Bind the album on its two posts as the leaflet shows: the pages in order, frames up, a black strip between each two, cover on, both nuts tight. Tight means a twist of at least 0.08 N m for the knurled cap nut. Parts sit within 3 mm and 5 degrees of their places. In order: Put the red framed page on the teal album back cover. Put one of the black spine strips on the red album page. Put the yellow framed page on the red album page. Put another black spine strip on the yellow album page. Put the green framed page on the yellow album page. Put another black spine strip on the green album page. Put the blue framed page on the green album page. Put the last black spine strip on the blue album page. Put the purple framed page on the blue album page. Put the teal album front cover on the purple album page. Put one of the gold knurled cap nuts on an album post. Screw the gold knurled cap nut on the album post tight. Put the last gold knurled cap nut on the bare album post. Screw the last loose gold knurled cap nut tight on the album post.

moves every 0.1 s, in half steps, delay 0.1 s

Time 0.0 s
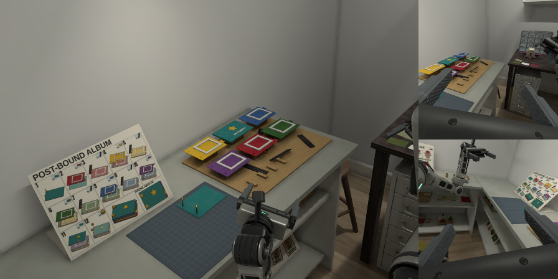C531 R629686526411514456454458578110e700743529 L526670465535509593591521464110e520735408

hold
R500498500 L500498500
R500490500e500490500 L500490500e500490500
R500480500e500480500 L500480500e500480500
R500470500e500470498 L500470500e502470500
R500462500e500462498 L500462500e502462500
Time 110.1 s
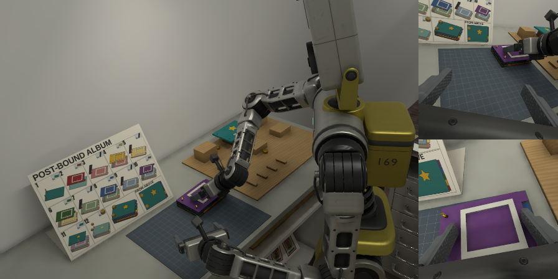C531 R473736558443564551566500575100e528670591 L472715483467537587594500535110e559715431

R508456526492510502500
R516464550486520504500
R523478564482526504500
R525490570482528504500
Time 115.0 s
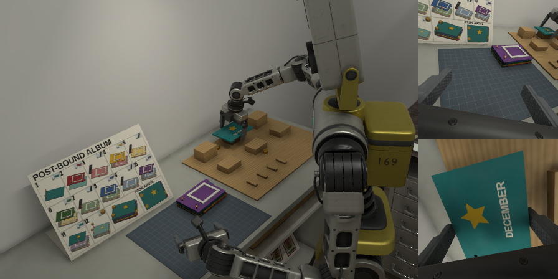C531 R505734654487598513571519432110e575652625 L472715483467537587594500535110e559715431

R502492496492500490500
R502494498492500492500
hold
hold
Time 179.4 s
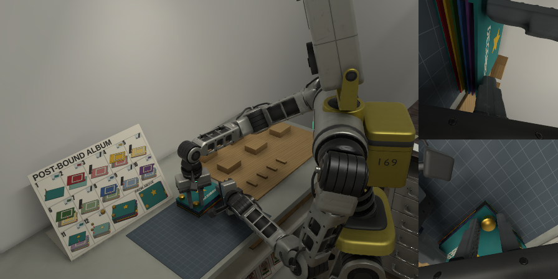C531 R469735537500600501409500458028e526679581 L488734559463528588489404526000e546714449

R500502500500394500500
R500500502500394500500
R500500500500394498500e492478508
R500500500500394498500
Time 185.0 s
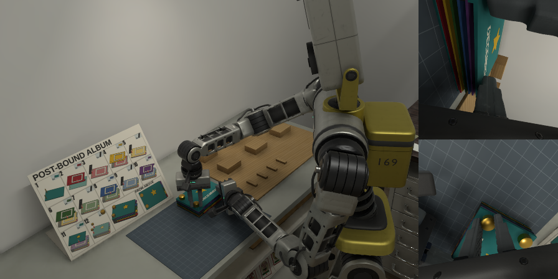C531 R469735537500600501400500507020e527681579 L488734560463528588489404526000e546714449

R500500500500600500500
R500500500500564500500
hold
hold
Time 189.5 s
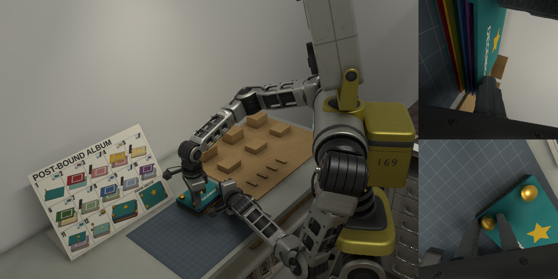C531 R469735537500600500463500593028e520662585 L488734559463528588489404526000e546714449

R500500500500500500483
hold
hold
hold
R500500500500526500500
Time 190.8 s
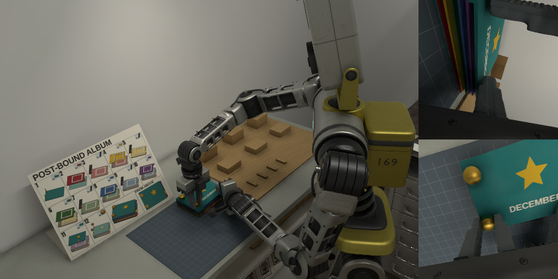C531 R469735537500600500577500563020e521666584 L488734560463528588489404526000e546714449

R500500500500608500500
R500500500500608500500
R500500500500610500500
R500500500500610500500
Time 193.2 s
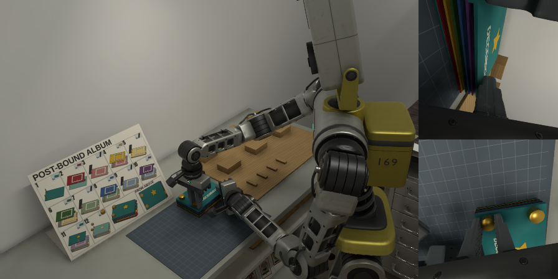C531 R469735537500600500422500562020e529685577 L488734559463528588489404526000e546714449

R500500500500500500508
hold
hold
R500502502500492500500
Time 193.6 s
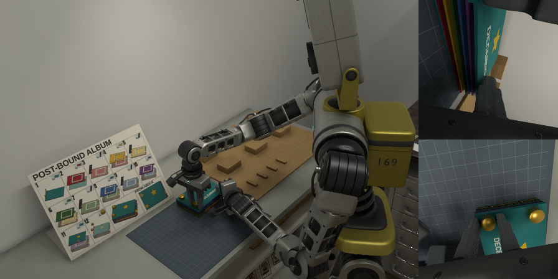C531 R469735537500600500422500562028e529685577 L488734559463528588489404526000e546714449

R500502502500454500500
R498500500500414500500
R498498500500396498500
R500500500500392498500e488476512
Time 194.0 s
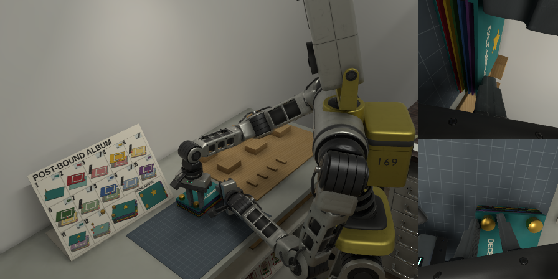C531 R469735537500600500406499533028e528683579 L488734559463528588489404526000e546714449

R500500500500390500500
R500500502500390500500
R500500500500392500500
R500500500500392500500
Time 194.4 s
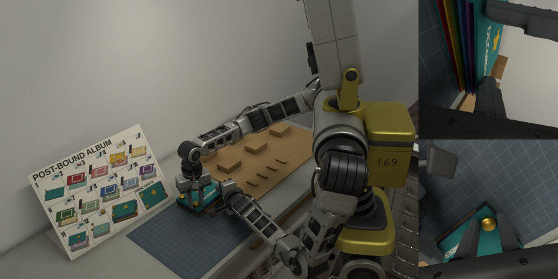C531 R469735537500600500412500453028e526679581 L488734559463528588489404526000e546714449

R500500500500390500500e490478508
R498500500500390498500
R498500500500392498500
R500500498500392500500
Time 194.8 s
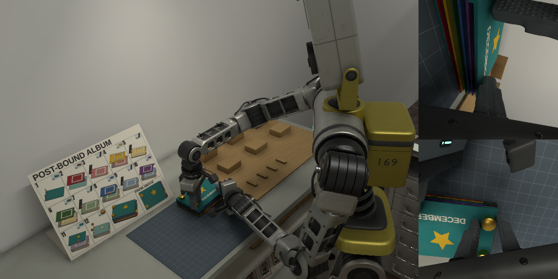C531 R469735537500600501474501403028e524675583 L488734559463528588489404526000e546714449

R500500500500390500500
R500502500500390500500
R500500500500392498500e492480504
R500500500500392500500
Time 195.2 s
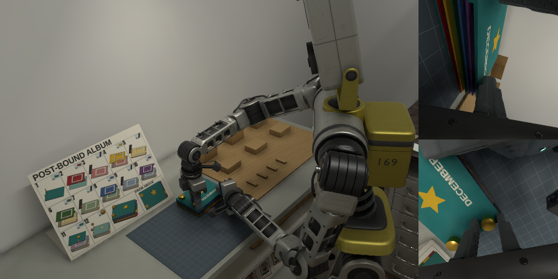C531 R469735537500600500554500416028e523672583 L488734559463528588489404526000e546714449

R500500500500392500500
R500500500500390498500
R500500500500390500500
R500500500500392500500
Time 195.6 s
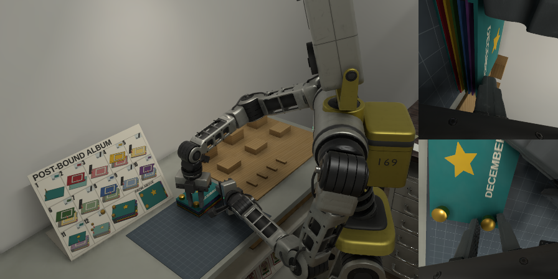C531 R469735537500600500596500472028e522669584 L488734559463528588489404526000e546714449

R500500500500392500500e494482502
R500500500500390500500
R500500502500390500500
R500500502500392500500
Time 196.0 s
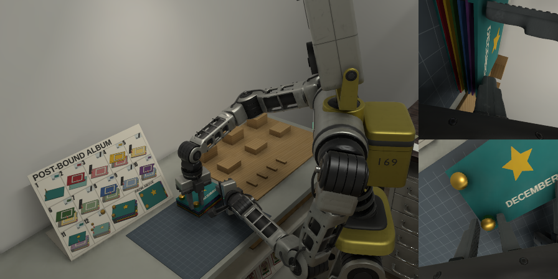C531 R469735537500600501580500560028e521666584 L488734559463528588489404526000e546714449

R500502500500392498500
R500500500500390498500
R500500500500390500500e496486502
R500500502500398500500
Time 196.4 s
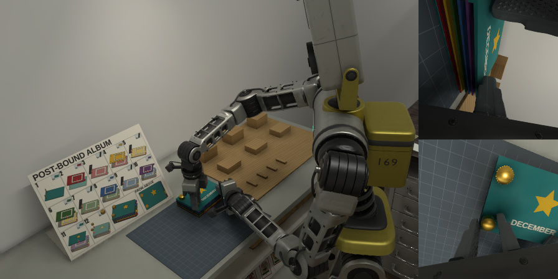C531 R469735537500600500510499599028e520664584 L488734559463528588489404526000e546714449

R500500500500438500500
R498500500500478500500
hold
R500500500498500500483
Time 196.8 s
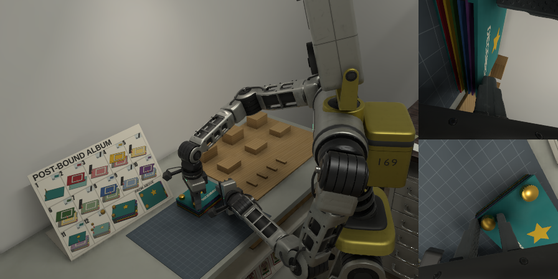C531 R469735537500600501462499593028e520662585 L488734559463528588489404526000e546714449

hold
hold
hold
R500500500500508500500
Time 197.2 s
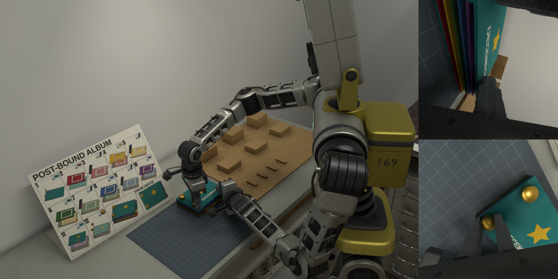C531 R469735537500600500462500593020e520662585 L488734559463528588489404526000e546714449

R500500500500546500500
R500500500500586500500
R500500500500606500500e500504498
R500500500500610500500
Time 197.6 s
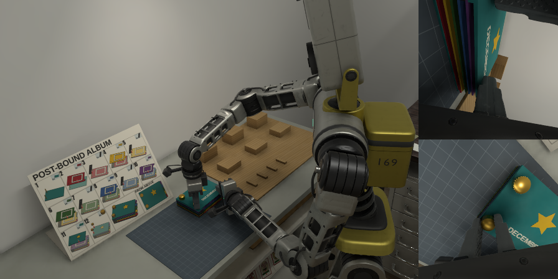C531 R469735537500600500495500600020e520664585 L488734559463528588489404526000e546714449

R500500500500608500500
R500500500500608500500
R500500500500610500500
R500500500500610500500
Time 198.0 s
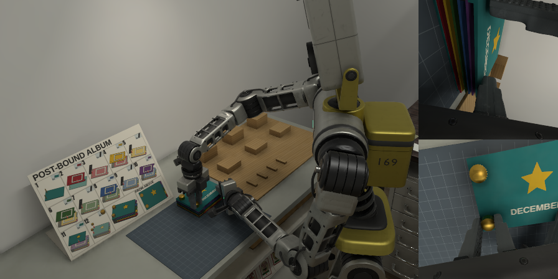C531 R469735537500600500570500572020e521666585 L488734559463528588489404526000e546714449

R500500500500608500500e502506498
R500500500500608500500
R500500500500608500500
R500500500500610500500
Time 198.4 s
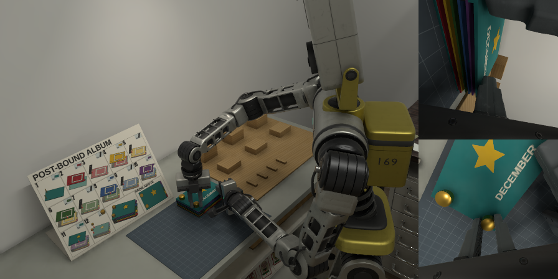C531 R469735537500600500600500498020e522668584 L488734559463528588489404526000e546714449

R500500500500610500500
R500500500500608500500e502510498
R500500500500608500500
R500500500500610500500
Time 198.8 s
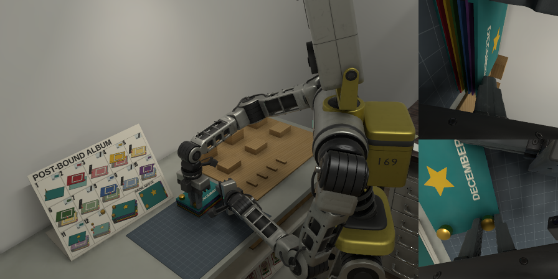C531 R469735537500600500566500425020e523671584 L488734560463528588489404526000e546714449

R500500500500610500500
R500500500500608500500e504512496
R500500500500608500500
R500500500500608500500
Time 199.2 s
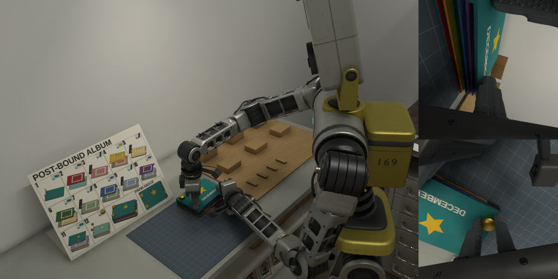C531 R469735537500600500490500400020e524674583 L488734559463528588489404526000e546714450

R500500500500610500500
R500500500500610500500e506514494
R500500500500608500500
R500500500500608500500
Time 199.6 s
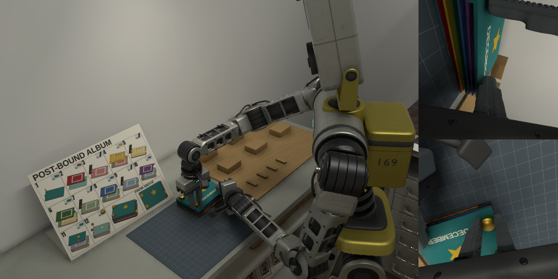C531 R469735537500600500420500440020e526678581 L488734559463528588489404526000e546714449

R500500500500610500500
R500500500500610500500e508516490
R500500500500608500500
R500500500500600500500
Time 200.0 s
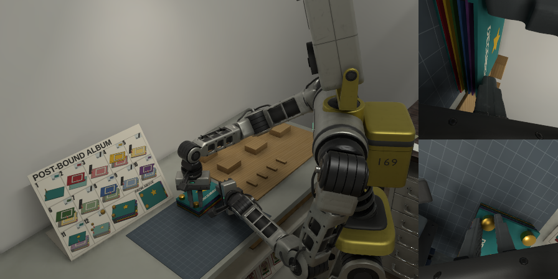C531 R469735537500600500402500518020e527682579 L488734559463528588489404526000e546714449

R500500500500564500500
hold
hold
hold
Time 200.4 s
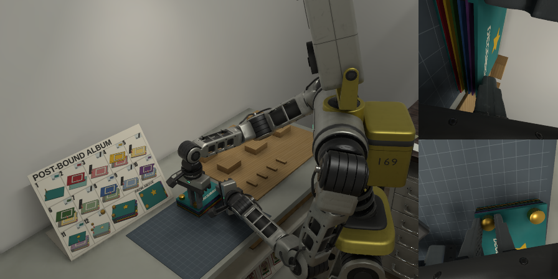C531 R469735537500600500421500562020e529685577 L488734559463528588489404526000e546714449

R500500500500500500515
R500500500500500500508
hold
hold
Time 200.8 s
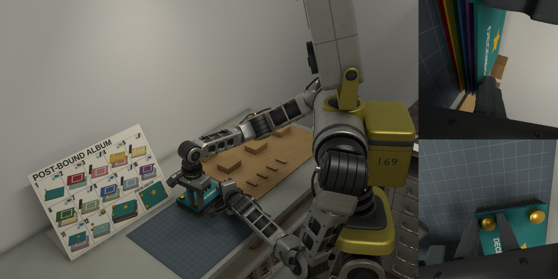C531 R469735537500600500421500562028e529685577 L488734559463528588489404526000e546714449

R500500502500478500500
R498500502500438500500
R498500500500410500500e488478514
R500502500500400500500
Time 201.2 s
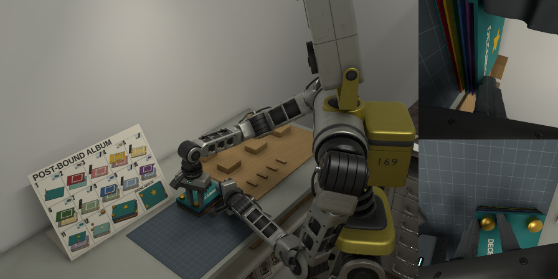C531 R469735537500600500406500535028e528684578 L488734559463528588489404526000e545714449

R500500500500400500500
R500500500500400500500
R500500500500400500500
R500500500500400498500
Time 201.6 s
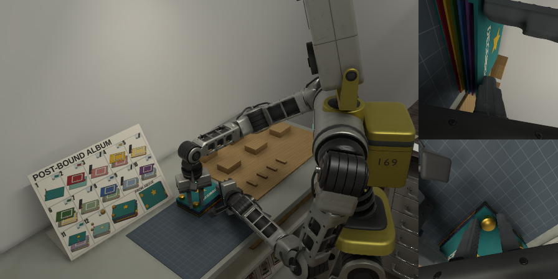C531 R469735537500600500408500461028e526680581 L488734559463528588489404526000e546714449

R498500500500400498500e490478506
R498500500500400500500
R500500502500402500500
R500500498500400500500
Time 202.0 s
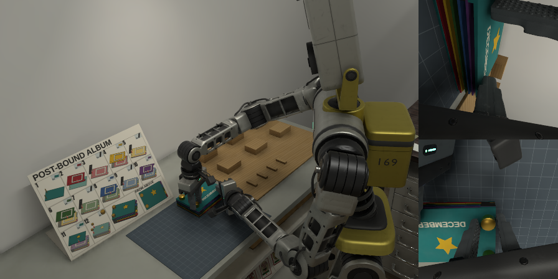C531 R469735537500600500460500408028e525676582 L488734559463528588489404526000e546714449

R500500500500400500500
R500500500500400500500e492482504
R500500500500400500500
R500500500500400498500
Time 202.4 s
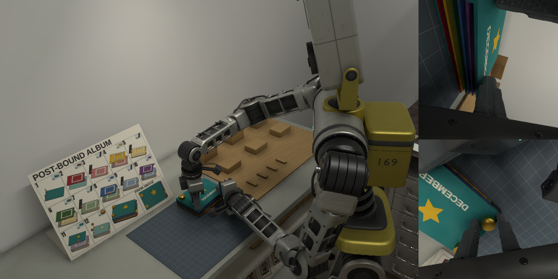C531 R469735537500600500534500406028e524672583 L488734559463528588489404526000e546714449

R500500500500400498500
R500500500500400500500
R500500500500424500500
R500500500500464500500
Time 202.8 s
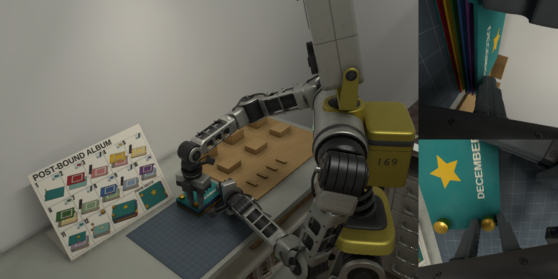C531 R469735537500600500588500453028e523670584 L488734559463528588489404526000e546714449

hold
hold
R500502500500500500472
hold
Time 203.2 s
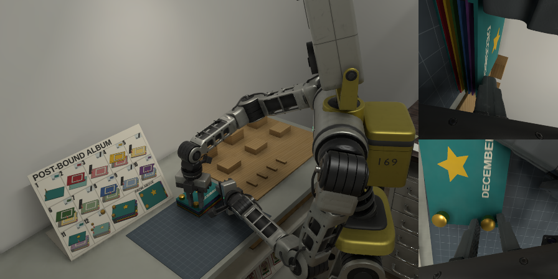C531 R469735537500600500592500461028e522670584 L488734559463528588489404526000e546714449

hold
R500500500
R500500500500526500500e498496500
R500500500500568500500
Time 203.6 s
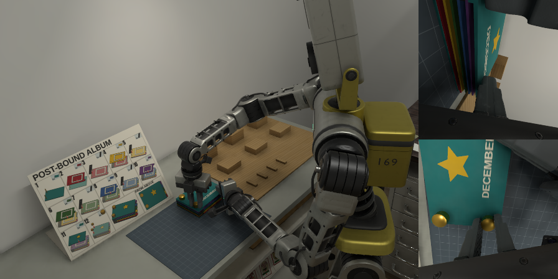C531 R469735537500600500591500459020e522670584 L488734559463528588489404526000e546714449

R500500500500598500500
R500500500500608500500
R500500500500610500500
R500500500500610500500e504512498
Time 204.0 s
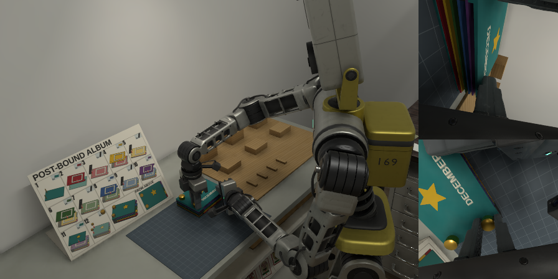C531 R469735537500600500541500409020e523672583 L488734559463528588489404526000e546714449

R500500500500608500500
R500500500500608500500
R500500500500610500500
R500500502500610500500e506514494
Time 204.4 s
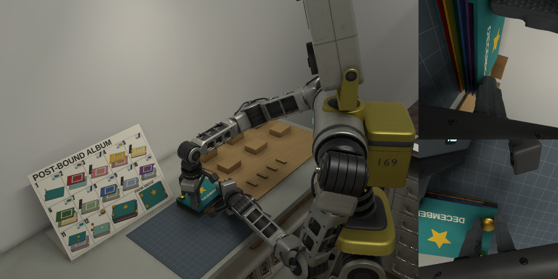C531 R469735537500600500461500408020e524675582 L488734559463528588489404526000e546714449

R500500502500608500500
R500500502500610500500
R500500500502610500500
R500500500502610500500e506514492
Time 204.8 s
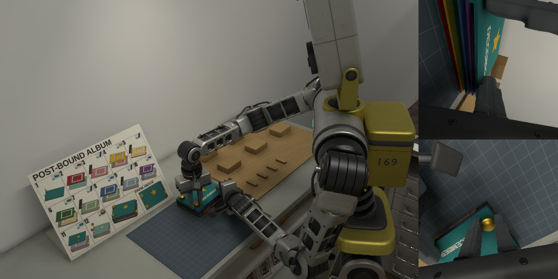C531 R469735537500600500406500466021e526679581 L488734560463528588489404526000e546714449

R500500500500610500500
R500500500500610500500
R500500500500586500500
R500502500500542500500
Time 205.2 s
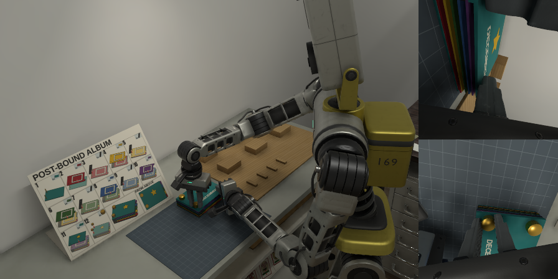C531 R469735537500600500410500544021e528683579 L488734559463528588489404526000e546714449

R500502500500512500500
hold
hold
R500502500500502500515
R500502500500502500510
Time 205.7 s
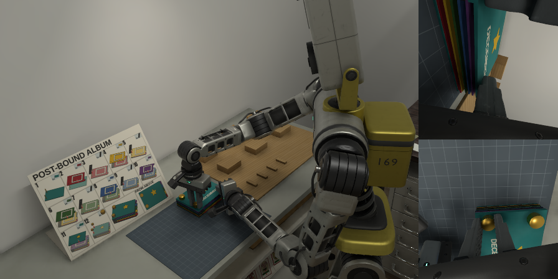C531 R469735537500600500415500553020e528684578 L488734559463528588489404526000e545714449

R500500500500500500500
hold
R500490500 L500498498
R500474502 L502484496e500502494
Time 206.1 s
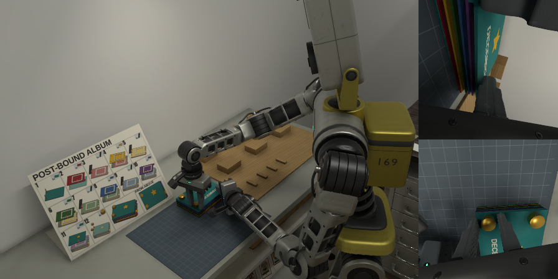C531 R469735537500600500415500553030e528684578 L488734559463528588489404526000e546714449

R504456512500500500512 L510470480500500498523
R512442532e504478538 L520466456
R520438548500500500530 L523470442500500500531
R523444554 L525474440
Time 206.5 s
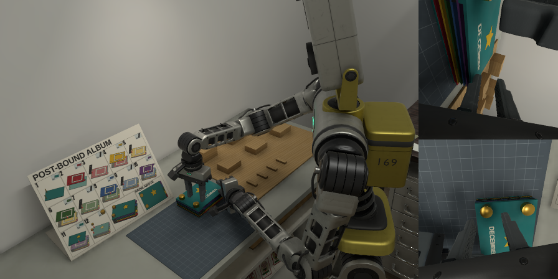C531 R469729539500600500415500553042e528681582 L489730556463529588488404527023e548715445

R518454546 L522480450500500500507
R514468532 L516486466
R508484518 L508490482
R502494508 L502496494
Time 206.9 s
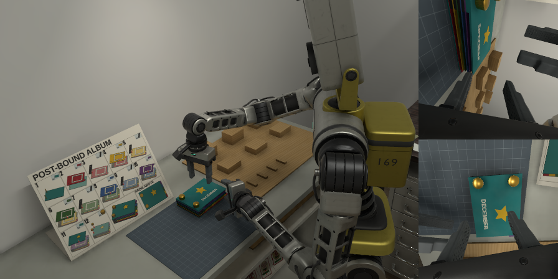C531 R474716550500600500415500553060e532678591 L494725544463530588488404527050e554715435

hold
hold
L500500500
hold
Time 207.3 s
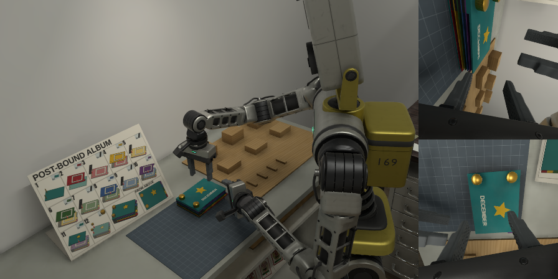C531 R474716551500600500415500553060e532678591 L495724543463529588488404527050e554715434

hold
hold
hold
hold
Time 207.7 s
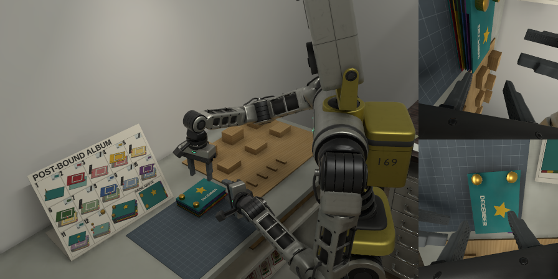C531 R474716551500600500415500553060e532678591 L495724543463529588488404527050e554715434

hold
hold
hold
hold
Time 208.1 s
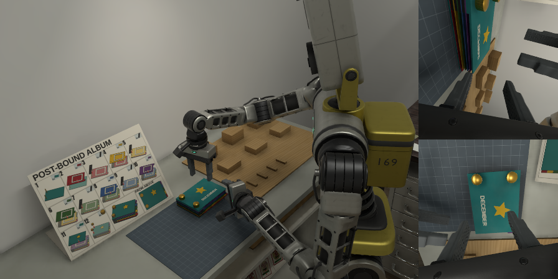C531 R474716551500600500415500553060e532678591 L495724543463529588488404527050e554715434

done
